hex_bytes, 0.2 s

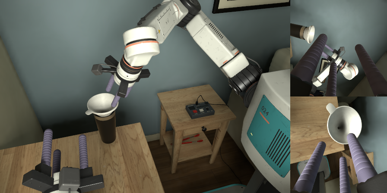R -100 471 575, -37 90 23, -74 -44 51, 54. L -187 397 317, -25 -3 97, -47 -87 -15, 70. Camera 740, 0 64 77, 100 0 0

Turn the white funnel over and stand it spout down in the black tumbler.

80382F6348008008006677FA8007FD800800800663
